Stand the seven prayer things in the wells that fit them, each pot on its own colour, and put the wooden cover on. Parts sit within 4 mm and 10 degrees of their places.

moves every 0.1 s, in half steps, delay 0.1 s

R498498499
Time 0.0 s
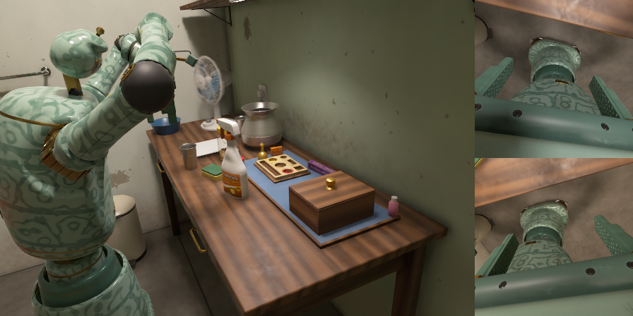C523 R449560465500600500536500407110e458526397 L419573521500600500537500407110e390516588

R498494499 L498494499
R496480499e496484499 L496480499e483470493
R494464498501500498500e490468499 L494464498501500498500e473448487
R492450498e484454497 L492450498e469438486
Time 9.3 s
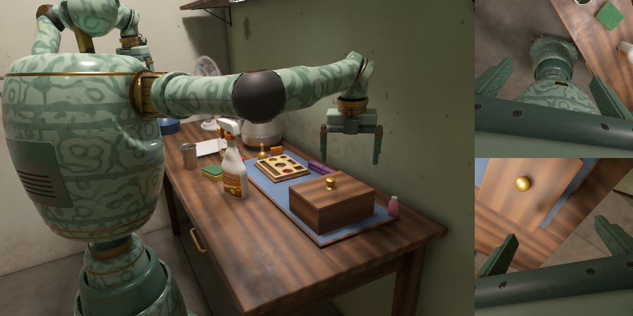C523 R563590435500600500595500468110e507533390 L410548540500600500590500456110e340487557

B509483542
B507487532
B505492521
B502496510
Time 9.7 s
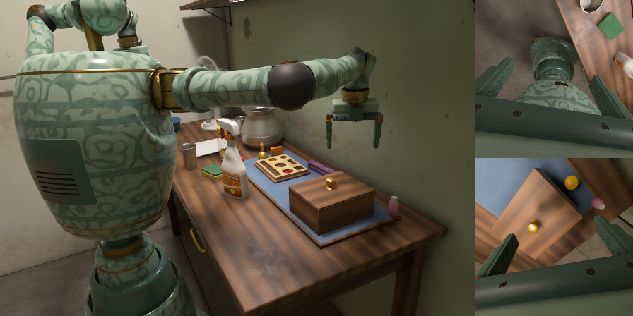C523 R572590458500600500598500480110e523533406 L407548542500600500595500468110e336487550

hold
hold
hold
hold
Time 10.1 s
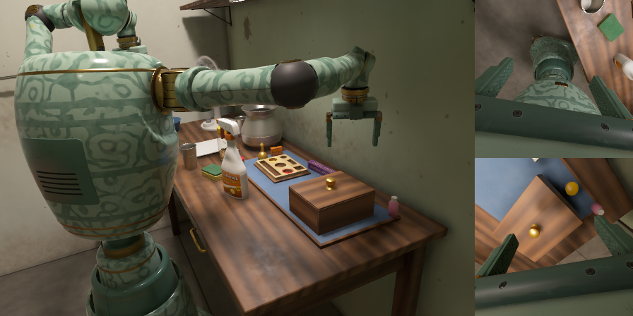C523 R573590461500600500598500482110e525533408 L407548543500600500595500470110e335487549

hold
hold
R509502492
R522508484500500500460
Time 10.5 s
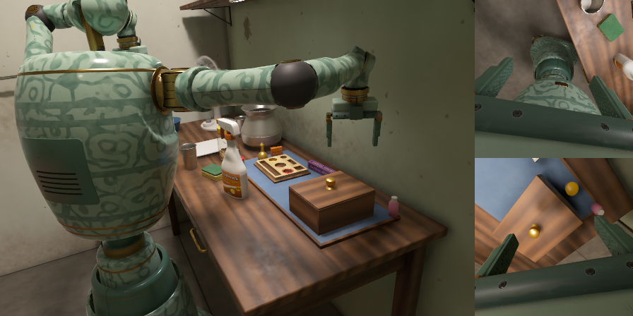C523 R573590461500600500598500482110e525533408 L407548543500600500595500470110e335487549

R543516472500500500460
R561522461500498500460
R575526455501498498472
R579528450e521522528
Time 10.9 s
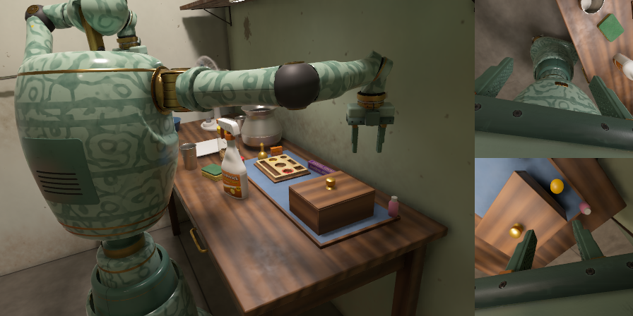C523 R581594455499600500598501483052e527534410 L407548543500600500595500470110e335487549

R572526454
R558520462
R540512475
R524508485499498497500
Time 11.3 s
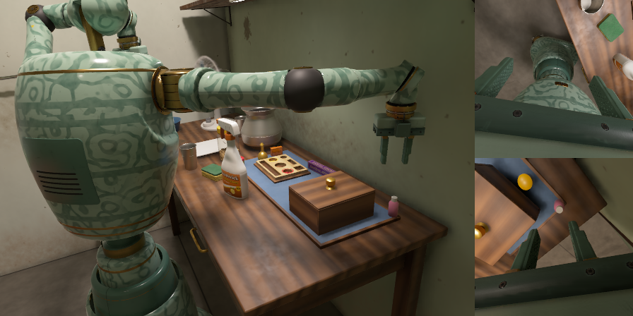C523 R597599445499600500599501483042e531538417 L407548543500600500595500470110e335487549

R511504491
hold
hold
R500498500
R500500500500502500500
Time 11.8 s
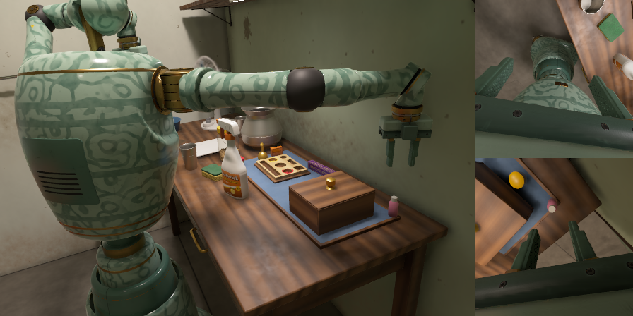C523 R599600443500600500599500484042e532539419 L407548543500600500595500470110e335487549

R500506500500504500500
R498514499500508500500
R498528499500516500500
R498544499500526500500
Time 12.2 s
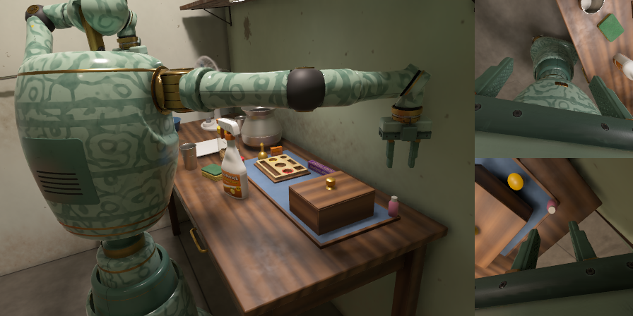C523 R599601443500600500598500482042e533539419 L407548543500600500595500470110e335487549

R498560499500532500500
R498572499500536500497
R497580501500536500500
R498580499500534500497
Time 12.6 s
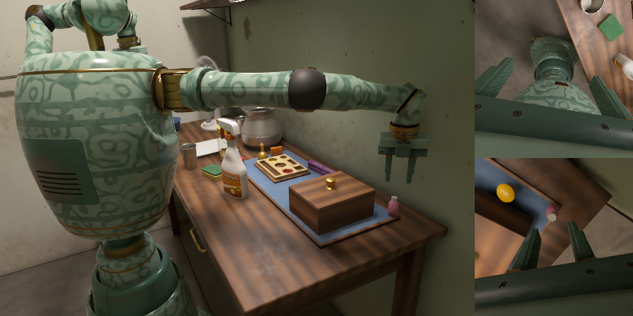C523 R599614443500600500591500460039e534540422 L407548543500600500595500470110e335487549

R498572499500528500500
R498560499501518498497
R500542500501510498500
R500524500500504500497
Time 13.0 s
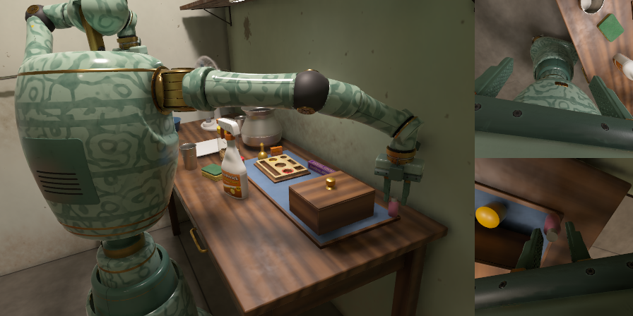C523 R598630443500600500581500442033e537542428 L407548543500600500595500470110e335487549

R500510500
hold
hold
R500498500500500500497
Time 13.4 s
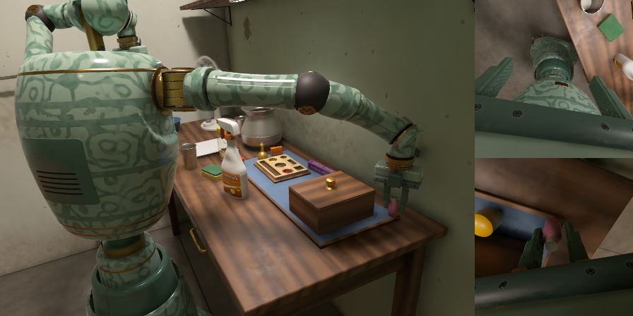C523 R598634443499600500580500440030e537543431 L407548543500600500595500470110e335487549

R500498500500500500496
R498498499500500500497
hold
R500498500500500500497
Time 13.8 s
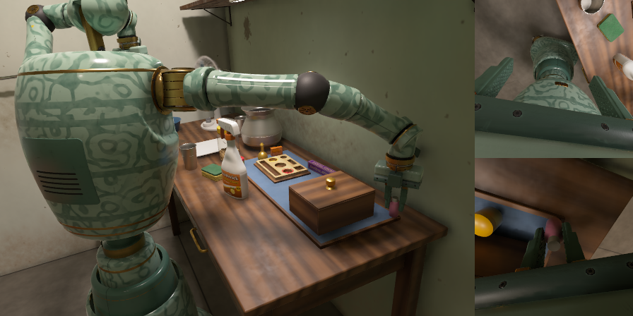C523 R599634443499600500580500440024e537543431 L407548543500600500595500470110e335487549

R500500500
hold
hold
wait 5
R499486497
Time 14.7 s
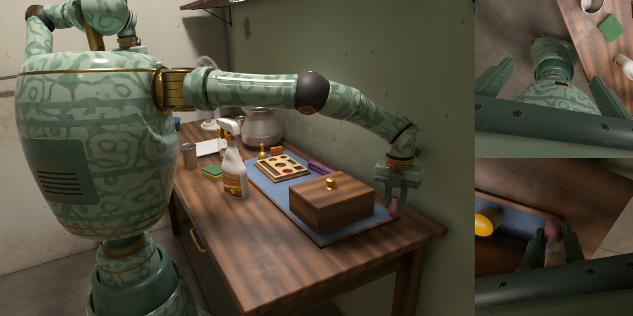C523 R598634443499600500580500440024e537543431 L407548543500600500595500470110e335487549

R498468499
R495446503e486490460
R491430510
R477428532502496501500
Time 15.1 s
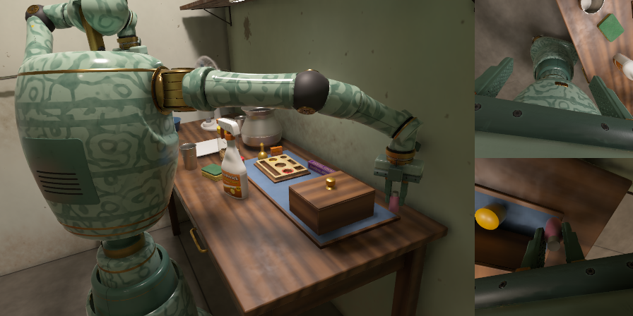C523 R598629443500600499580500440024e536542426 L407548543500600500595500470110e335487549

R463436557500492500500
R451452579500490500500
R445466592499488502500
R441478599499486502500
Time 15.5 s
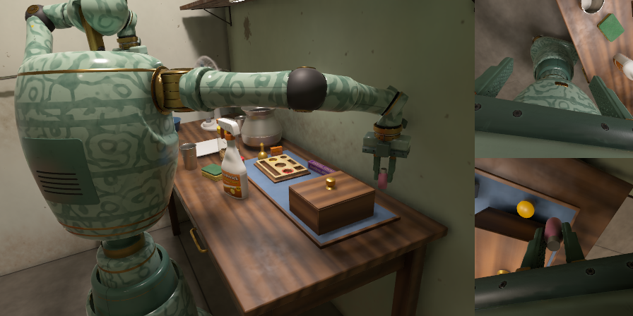C523 R593615452501600500582499443024e533539419 L407548543500600500595500470110e335487549

R438486600501486503500
R439490598501488503500
R439494598501488503500
R439498598500488500500
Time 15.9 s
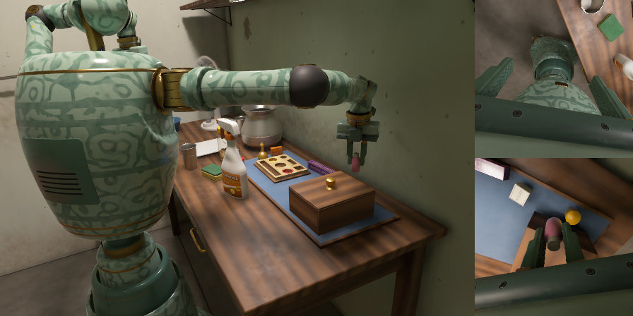C523 R581611473500600500587500451024e534538423 L407548543500600500595500470110e335487549

R439502598500488500500
R441504599500486500500
R442506597501486503500
R439508598501488503500
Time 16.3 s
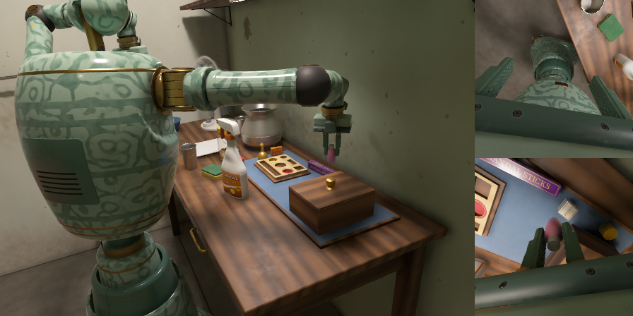C523 R567611496500600499592499461024e538540433 L407548543500600500595500470110e335487549

R442510597500488500500
R442512597500488500500e510510579
R442514597502488501500e506510586
R444514595503488499500
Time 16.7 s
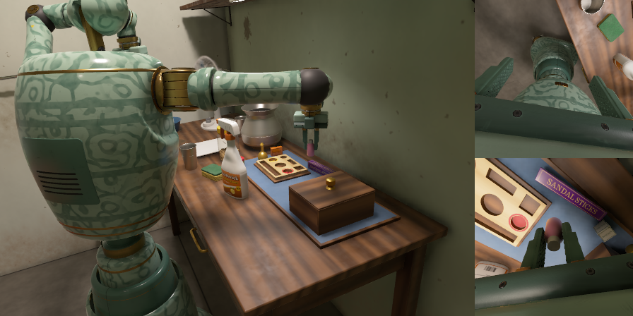C523 R555614518499600499595500469024e541544450 L407548543500600500595500470110e335487549

R440522594500486500500
R443526593500488500500
R446530588500488500500
R453532573503490499500
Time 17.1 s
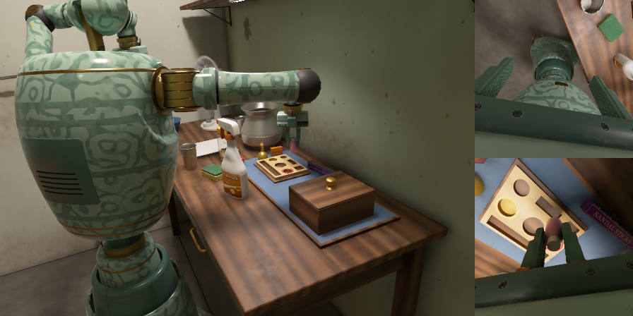C523 R544618536499600499597500477024e540547469 L407548543500600500595500470110e335487549

R463536555503494499500
R480534529502496501500
R494524511
R500512500
